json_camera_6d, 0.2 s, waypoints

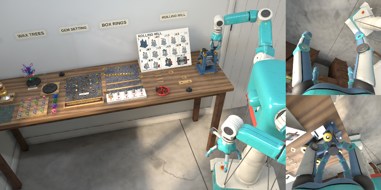R 545 -361 1937, 6 73 68, 43 60 -67, 26, tips 0 -19 123, 20 0 124, 0 20 124, -20 0 124. L 374 285 1188, 4 74 67, 13 -67 74, 126, tips 0 73 123, 73 0 123, 0 -73 123, -73 0 123. Base. Camera 1252, -5 -74 -67
{"right": {"position": [0.545, -0.361, 1.937], "rotation": [0.901, -0.332, 0.280, 0.431, 0.600, -0.675], "gripper": 0.026, "thumb": [0.000, -0.019, 0.123], "index": [0.020, 0.000, 0.124], "middle": [0.000, 0.020, 0.124], "ring": [-0.020, 0.000, 0.124]}, "left": {"position": [0.374, 0.285, 1.188], "rotation": [-0.991, -0.054, 0.125, 0.129, -0.665, 0.735], "gripper": 0.126, "thumb": [0.000, 0.073, 0.123], "index": [0.073, 0.000, 0.123], "middle": [0.000, -0.073, 0.123], "ring": [-0.073, 0.000, 0.123]}, "base": [0.000, 0.000, 0.000]}

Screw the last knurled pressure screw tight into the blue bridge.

{"right": {"position": [0.542, -0.381, 1.918], "rotation": [0.901, -0.332, 0.280, 0.431, 0.601, -0.673], "gripper": 0.031, "thumb": [0.000, -0.022, 0.122], "index": [0.023, 0.000, 0.123], "middle": [0.000, 0.023, 0.123], "ring": [-0.023, 0.000, 0.123]}, "left": {"position": [0.374, 0.285, 1.188], "rotation": [-0.991, -0.055, 0.125, 0.129, -0.666, 0.735], "gripper": 0.126, "thumb": [0.000, 0.073, 0.123], "index": [0.073, 0.000, 0.123], "middle": [0.000, -0.073, 0.123], "ring": [-0.073, 0.000, 0.123]}, "base": [0.000, 0.000, 0.000]}
